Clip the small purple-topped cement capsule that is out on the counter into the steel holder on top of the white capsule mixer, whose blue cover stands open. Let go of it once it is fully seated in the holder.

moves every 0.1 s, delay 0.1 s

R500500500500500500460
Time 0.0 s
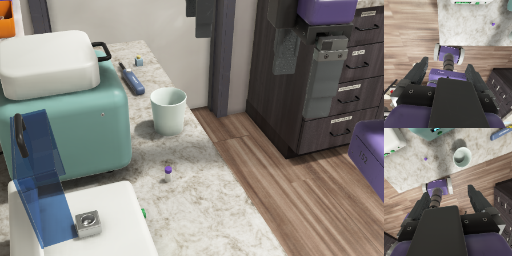C535 R504580451500600500483500599094e578520463 L533567367500600500483500599094e605514346

R499505497500499501460
R498514492499498503460
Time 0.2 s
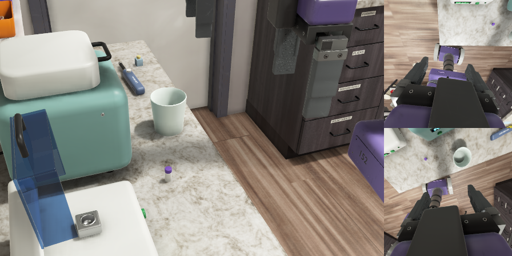C535 R504580450500600500483500599094e578520463 L533567367500600500483500599094e605514346

R496526485498496506460
R493538479497494510462
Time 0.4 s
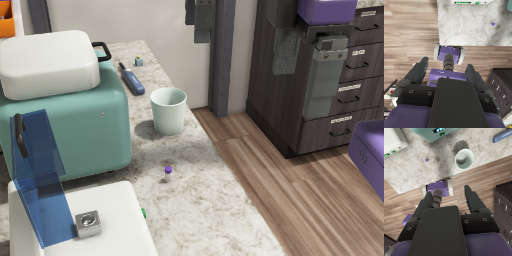C535 R504584448497600499481500598071e579520463 L533567367500600500483500599094e605514346

R491546475496493512500
R491548474496493512500
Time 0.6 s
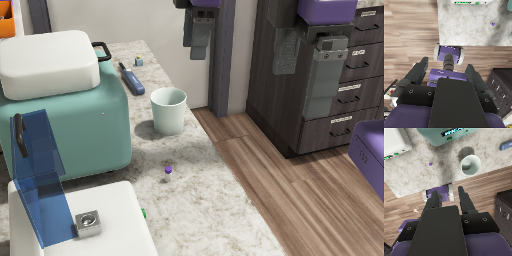C535 R502591445491600497477501597049e579520463 L533567367500600500483500599094e605514346

R491549473496493512500
R490549473496493512500
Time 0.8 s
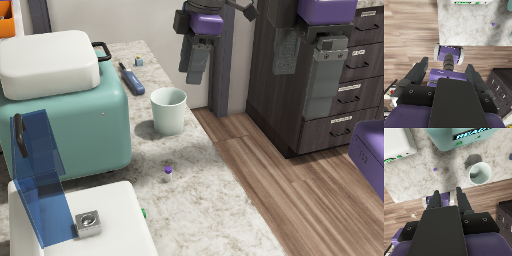C535 R500604438481598493471501596040e579520463 L533567367500600500483500599094e605514346

R489549474495493512500
R488549475495492512500
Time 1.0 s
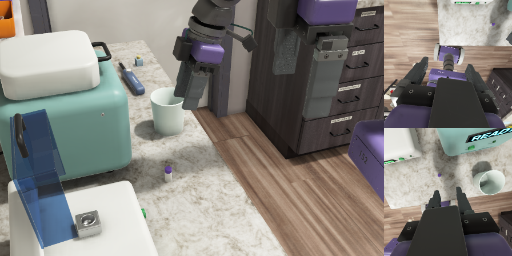C535 R498615432473596489465501594040e576522462 L533567367500600500483500599094e605514346

R488546478496493511500
R488541481497495510500
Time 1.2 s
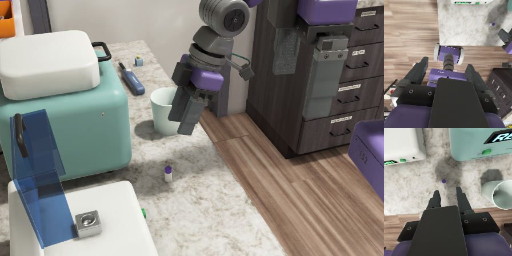C535 R495626426466592484460501592040e571525460 L533567367500600500483500599094e605514346

R489532486498496507500
R492522492
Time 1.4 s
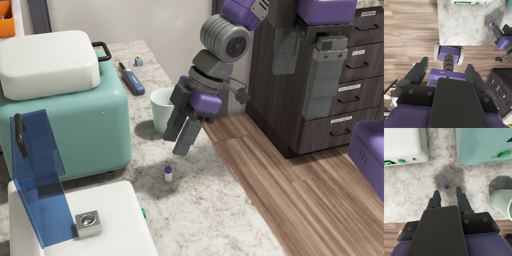C535 R493634423460590481457500590040e566528457 L533567367500600500483500599094e605514346

R495512497
hold
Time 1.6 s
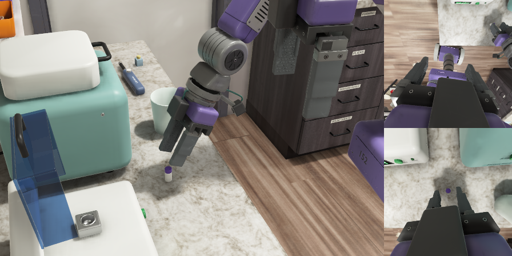C535 R491638421459589480456500590040e563531455 L533567367500600500483500599094e605514346

R500500500
hold
hold
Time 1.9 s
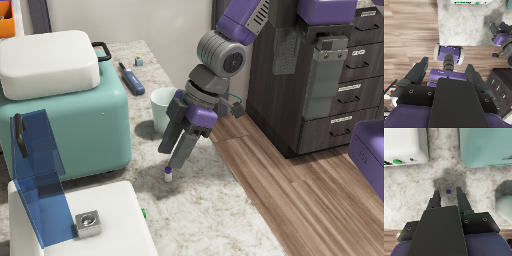C535 R491638421459589480456500590040e562532454 L533567367500600500483500599094e605514346

R498503500
R497508498
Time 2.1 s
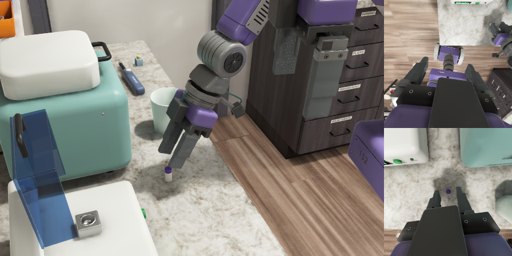C535 R491638421459589480456500590040e562531454 L533567367500600500483500599094e605514346

R497512498
R497514498
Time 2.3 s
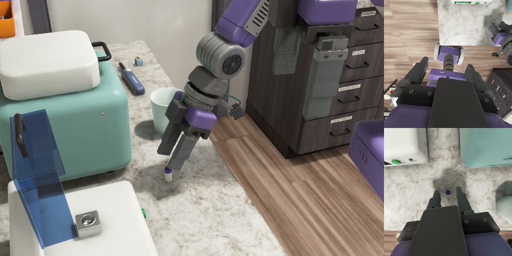C535 R490640421459589480456500590040e561533454 L533567367500600500483500599094e605514346

R497513499
R499509500
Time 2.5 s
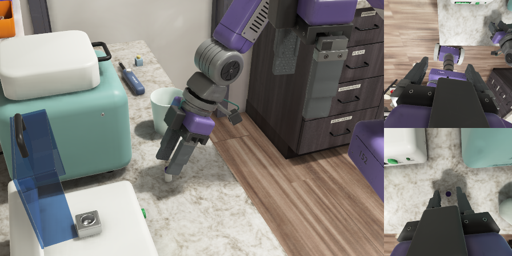C535 R490643421459589480456500590040e559534452 L533567367500600500483500599094e605514346

R500505500
hold
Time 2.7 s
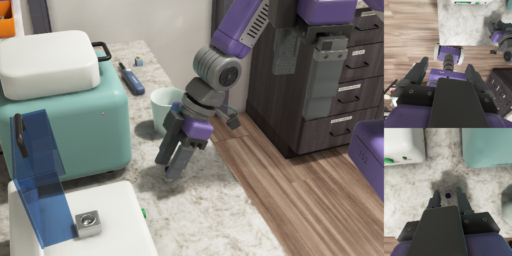C535 R489645420459589480456500590040e558536452 L533567367500600500483500599094e605514346

hold
R500499500500500500460
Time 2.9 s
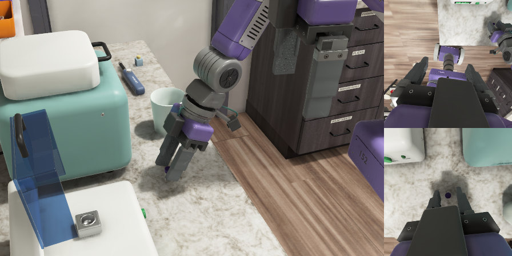C535 R489646420459589480456500590040e558536451 L533567367500600500483500599094e605514346

hold
hold
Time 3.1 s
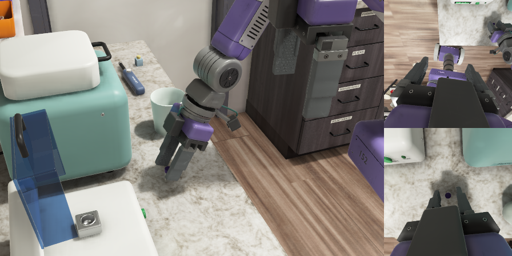C535 R489645420459589480456500590040e558536451 L533567367500600500483500599094e605514346

hold
hold
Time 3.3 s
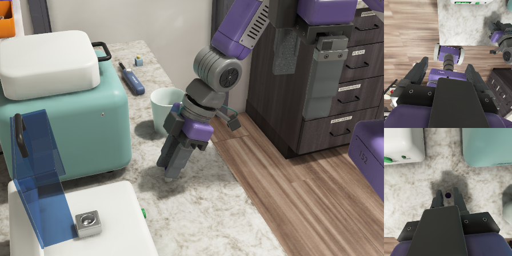C535 R489645420459589480456500590020e558536452 L533567367500600500483500599094e605514346

hold
hold
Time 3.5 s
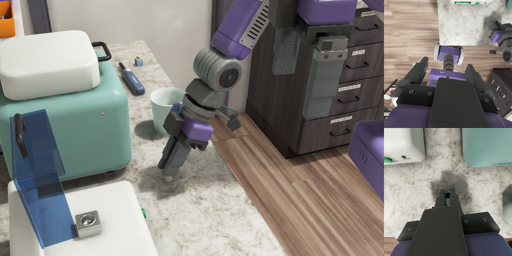C535 R489645420459589480456500590013e558536452 L533567367500600500483500599094e605514346

hold
R500491500
R499479498
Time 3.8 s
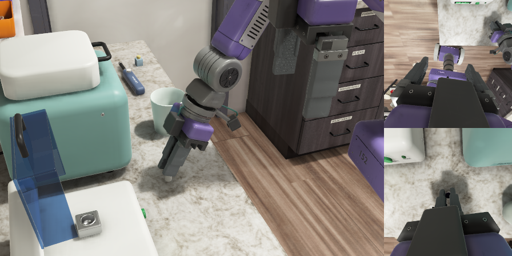C535 R490645420459589480456500590013e558536452 L533567367500600500483500599094e605514346

R497466492
R494458485
